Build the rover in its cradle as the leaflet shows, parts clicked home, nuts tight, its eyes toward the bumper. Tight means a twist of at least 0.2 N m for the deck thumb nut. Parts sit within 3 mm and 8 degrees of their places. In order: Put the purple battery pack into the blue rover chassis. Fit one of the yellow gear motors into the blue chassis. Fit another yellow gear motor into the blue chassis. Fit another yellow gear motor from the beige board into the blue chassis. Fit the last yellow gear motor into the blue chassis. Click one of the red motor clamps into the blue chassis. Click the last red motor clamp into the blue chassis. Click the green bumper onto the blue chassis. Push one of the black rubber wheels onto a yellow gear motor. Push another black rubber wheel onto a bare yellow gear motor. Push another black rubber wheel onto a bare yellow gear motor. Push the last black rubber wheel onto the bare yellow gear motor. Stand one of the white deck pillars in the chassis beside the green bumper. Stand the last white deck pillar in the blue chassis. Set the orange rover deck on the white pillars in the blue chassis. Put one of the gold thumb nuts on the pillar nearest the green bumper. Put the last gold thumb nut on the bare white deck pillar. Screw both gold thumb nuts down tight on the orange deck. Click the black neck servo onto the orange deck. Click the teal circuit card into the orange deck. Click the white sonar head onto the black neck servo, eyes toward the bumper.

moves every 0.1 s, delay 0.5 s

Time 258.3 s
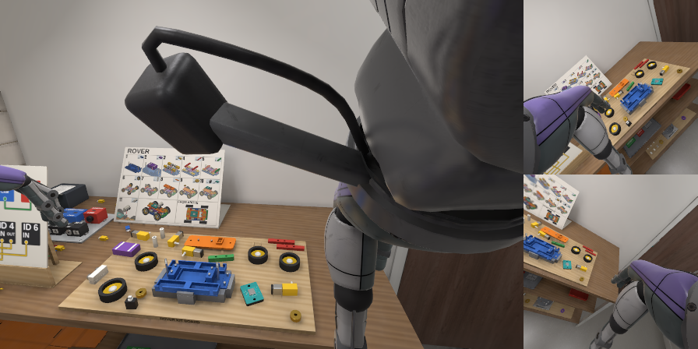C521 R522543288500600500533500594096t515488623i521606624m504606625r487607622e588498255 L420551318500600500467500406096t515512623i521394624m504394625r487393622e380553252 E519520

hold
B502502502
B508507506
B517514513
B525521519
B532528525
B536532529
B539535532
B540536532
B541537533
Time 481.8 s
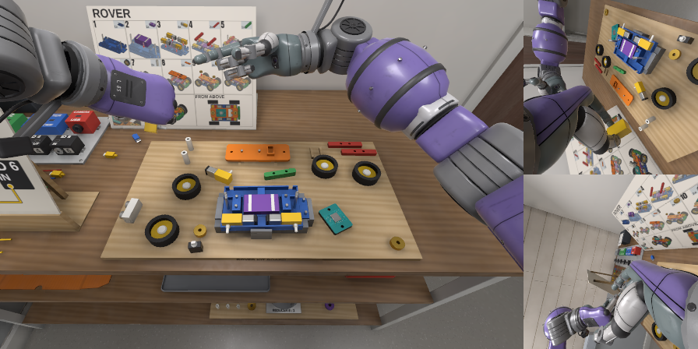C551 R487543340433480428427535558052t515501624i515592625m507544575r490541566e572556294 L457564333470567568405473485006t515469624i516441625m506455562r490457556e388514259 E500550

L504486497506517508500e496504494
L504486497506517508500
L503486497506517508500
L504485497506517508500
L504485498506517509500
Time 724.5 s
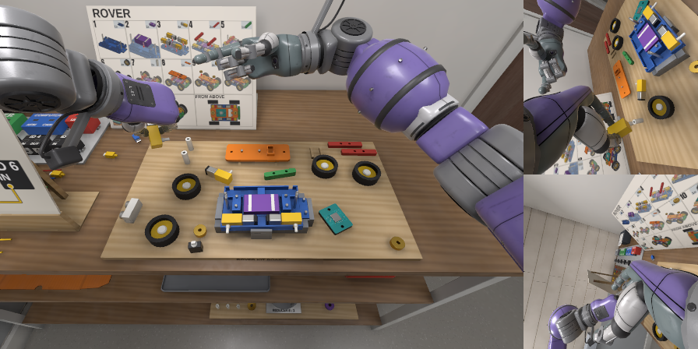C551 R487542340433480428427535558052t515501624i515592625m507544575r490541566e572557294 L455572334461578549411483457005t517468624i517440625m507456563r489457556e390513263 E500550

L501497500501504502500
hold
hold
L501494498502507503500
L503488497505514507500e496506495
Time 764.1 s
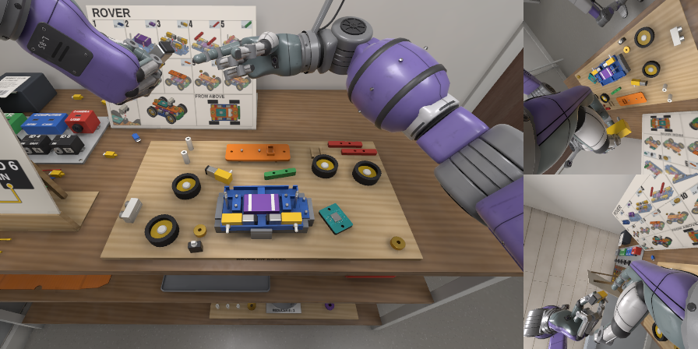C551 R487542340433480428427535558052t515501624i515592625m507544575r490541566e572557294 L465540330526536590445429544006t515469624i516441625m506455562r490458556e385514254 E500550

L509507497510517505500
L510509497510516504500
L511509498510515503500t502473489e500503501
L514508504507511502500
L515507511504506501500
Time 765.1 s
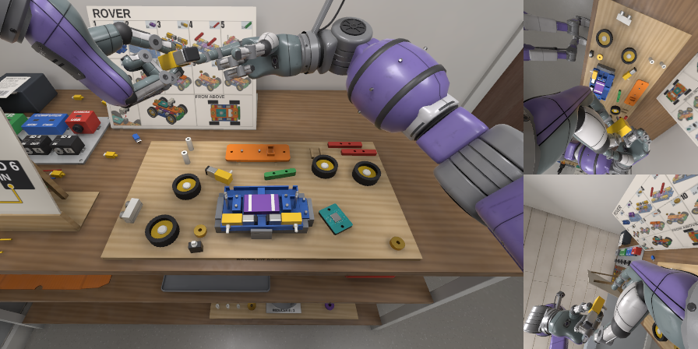C550 R487543340433480428427535559052t515501624i515592625m507544575r490541566e572557294 L474539328566520573485409539005t518468624i516441625m506455562r490457556e386517256 E500550

R504496497505498497500
R507493494510497495500
R508495493515496494500 Lt501473489i505527487
R508499494517495493500
R507506495517495492500
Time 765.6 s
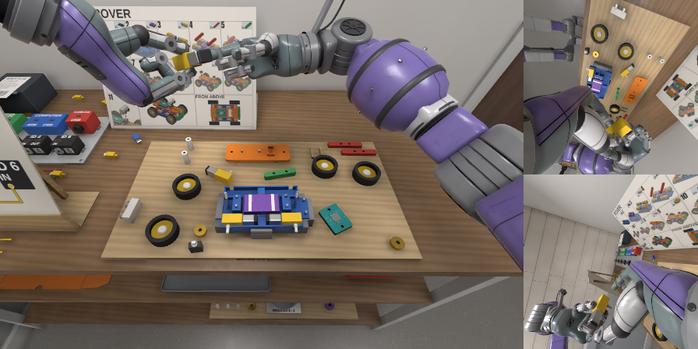C550 R488543340433480428427535558052t515501624i515592625m507544575r490541566e572556294 L477540331567519572486409538005t518468624i516441625m506455562r490457556e387516259 E500550

R505511496517495492500 L500500501499499500500
R504514496518495492500 L499495506496496499500
R504515496518495492500 L499491511492492498500
R504515496517495492500 L499492515489488497500
R504516496516495492500 L499496515487486497500
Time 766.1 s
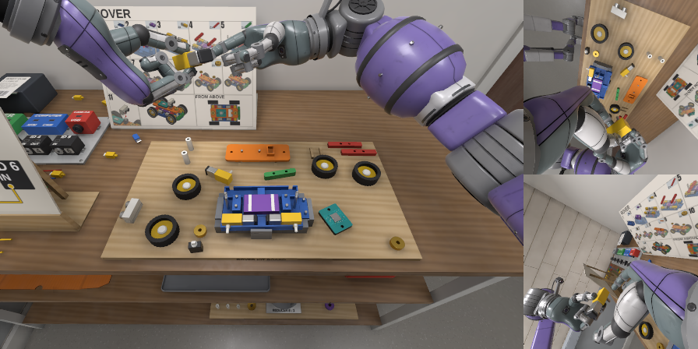C550 R491542337437503422426529561052t515501624i515592625m507544575r490541566e574551296 L477540331567519572486409538005t517468624i516441625m506455562r490457556e387516259 E500550

R503516495517495492500 L499502513487486496500
R503516495517495493500 L500509511487486496500e508493509
R503515495517495493500 L500516509487486496500
R504516495517495492500 L500519508487485496500
R504516495518495492500e510494498 L500522508487486496500t500474489
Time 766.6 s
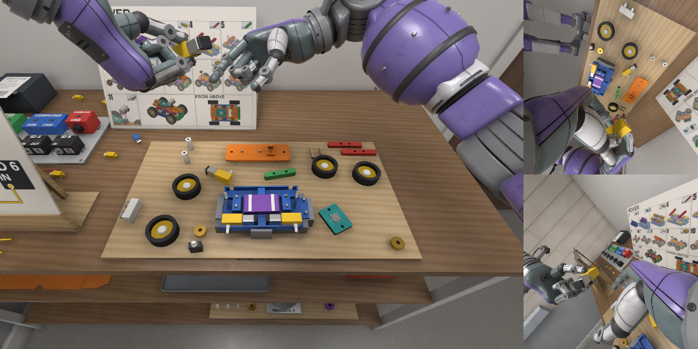C551 R494551335447536423424520562052t515501624i515592625m507544575r490541566e576548296 L476538336558527577477414547005t517468624i516441625m506455562r490457556e391513264 E500550

R503516495517495492500 L500522508487486497500
R503516495517495492500 L500521507487486497500
R503517494517495492500 L500521507487486496500
R503517494517495493500 L500521508488486496500
R503517494517495493500 L500521509488486496500e509500510
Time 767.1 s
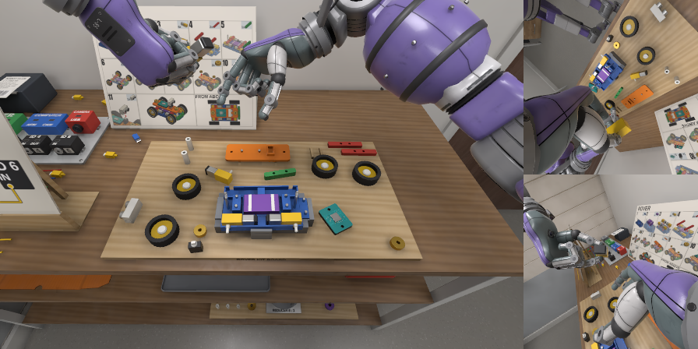C551 R496560333461565435421512560052t515501624i515592625m507544575r490541566e580547294 L475545341539543581458430557005t517468624i516441625m506455562r490457556e395512269 E500550

R503517494517495492500 L500522508487486496500
R504517493517495492500 L500521508487486496500t504473489
R504516493517495492500 L500521508487486496500
R505518492518495492500 L500521509487486496500
R505517492517495493500 L500522509487486496500
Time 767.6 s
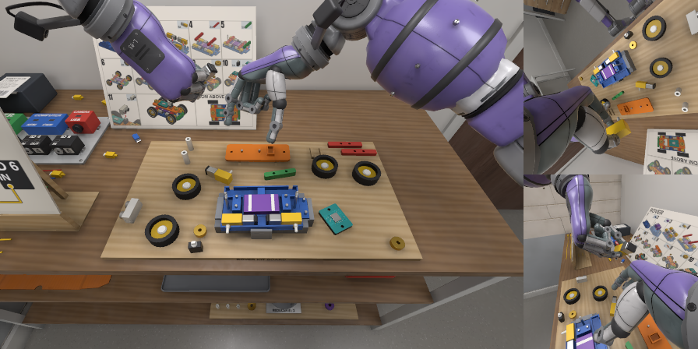C551 R498570331476586456417505555052t515501624i515592625m507544575r490541566e585546292 L475557345523559577439447559005t514468624i516441625m506455562r490457556e399513274 E500550

R505517492516495493500 L500522509487486497500
R504518494513496494500e508501495 L499522509487486496500
R502518496508498496500 L499521509488487496500e511505510
R501512498503499498500 L499521509488486496500e511507511
R501505499501499500500 L500521510487486496500e513510512
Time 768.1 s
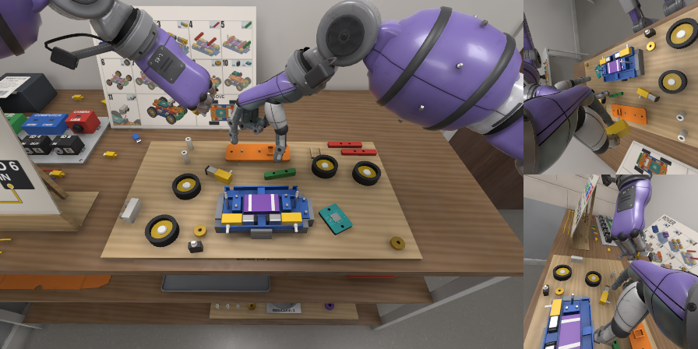C551 R501579328492598484412501548052t515501624i515592625m507544575r490541566e590547289 L474569349510575565422465551005t514468624i516441625m506455562r490457556e404516280 E500550

L499522510487486496500
R500500500500500500500 L499522510488486497500
L499521511487486496500
L498521511487486496500
L498521512487486496500
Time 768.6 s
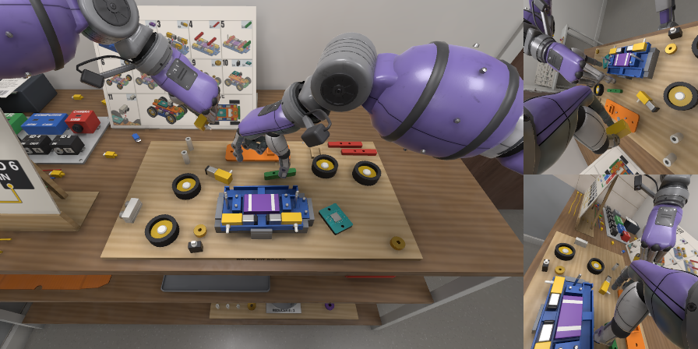C550 R503587326500600500410500544052t515501624i515592625m507544575r490541566e593548288 L473581353501588547408482536005t514468624i516441625m506455562r490457556e410520286 E500550

L499521512488486496500
L498521512488486497500
L498521512488487497500
L498522510491490497500t505473489e521515508
L499521506494493498500e517513506
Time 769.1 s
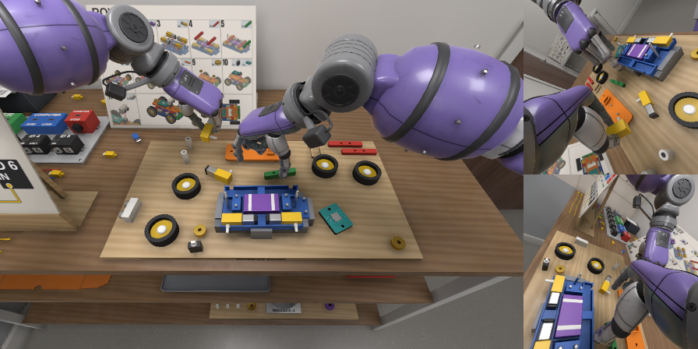C551 R503587326500600500410500544052t515501624i515592625m507544575r490541566e593548288 L473592358499597524401495514005t514468624i516441625m506455562r490457556e417528291 E500550

L499512503
L500505501
hold
hold
L502489498500496500500
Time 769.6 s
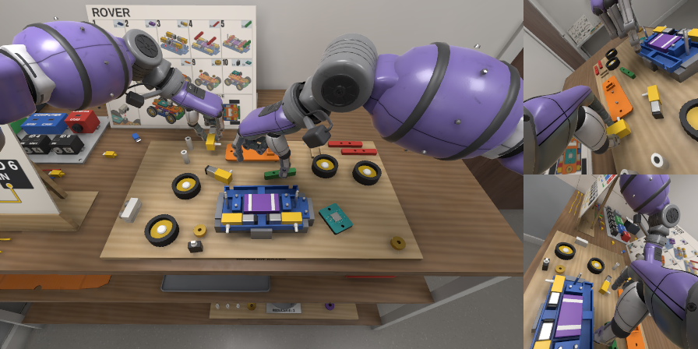C551 R503587326500600500410500544052t515501624i515592625m507544575r490541566e593548288 L472604363502600504400502493005t515468624i516441625m506455562r490457556e427537295 E500550

L504478496500492500500
L506475493500487500500
L508480490500483500500
L506483488500481499500
L502486487500480499500e480470487
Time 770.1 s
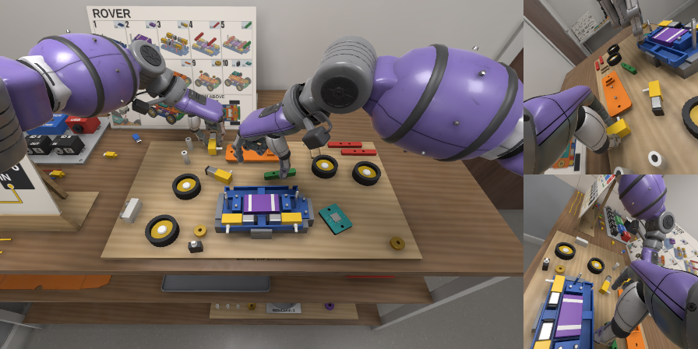C551 R503587326500600500410500544052t515501624i515592625m507544575r490541566e593548288 L472606363502600502400502491005t515468624i516441625m506455562r490457556e427537295 E500550

L495490487500480499500
L489493486499480499500
L484495485499480499500e482480484
L482497485499480500500e482484483
L481498485500480500500e484484483
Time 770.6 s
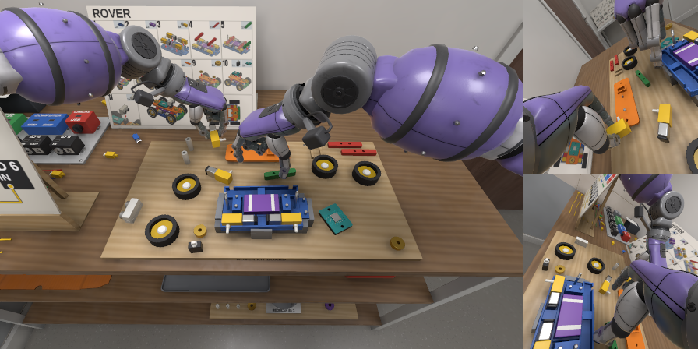C551 R503587326500600500410500544052t515501624i515592625m507544575r490541566e593548288 L475595359501600503407502464005t515468624i516441625m506455562r490457556e415524290 E500550

L481499485500480500500e487484484
L481499486500480500500e487490485
L481501488499480500500e482503484
L480505490499480500500e480515485
L479508492500479500500e479525485
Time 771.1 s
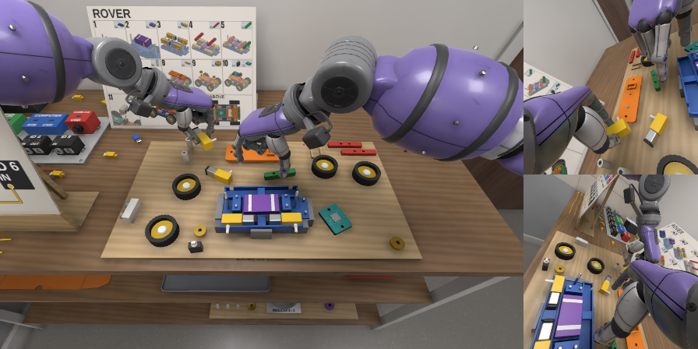C550 R503587326500600500410500544052t515501624i515592625m507544575r490541566e593548288 L468592351501600503426503433005t516468624i516441625m506455562r490457556e406513281 E500550

L479510493500479500500e481528486
L479512494500479500500e484526488
Re500500500 L479512495500480500500e489520490
L480513495500480500500e493513493
L480513495500480500500e495510494
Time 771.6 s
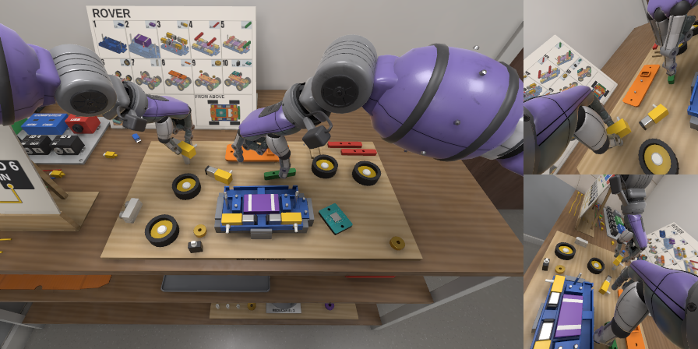C551 R503587326500600500410500544052t515501624i515592625m507544575r490541566e593548288 L458593344500600502454502411005t516468624i516441625m506455562r490457556e397516273 E500550

L481513494500481500500e496510495
L484515496500485500500e498508498
L490519497500490500500e500509501
L496511499e501504502
hold
